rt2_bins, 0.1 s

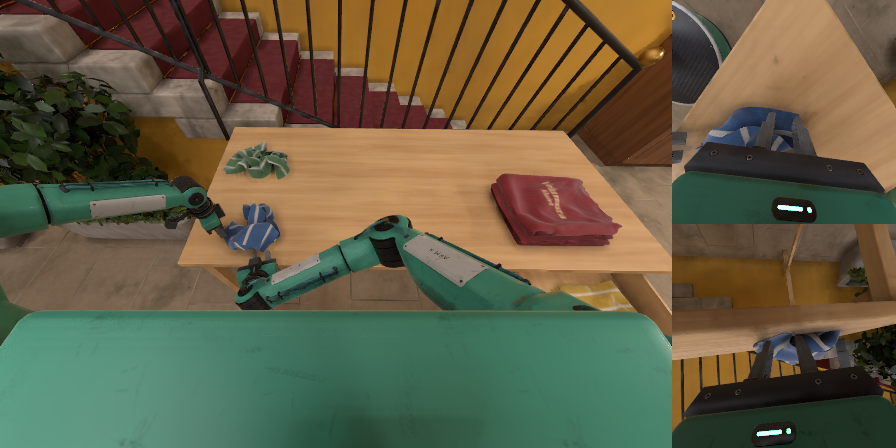R 435 251 846, 82 22 -53, -27 96 -2, 33. L 528 408 850, -1 -1 -100, 83 55 -1, 25. Base. Head 0 57. Camera 125 4 1532, 54 0 -84, 0 -100 0

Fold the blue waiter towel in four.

0 131 129 126 128 128 128 182 128 128 125 128 128 127 197 128 128 128 128 128
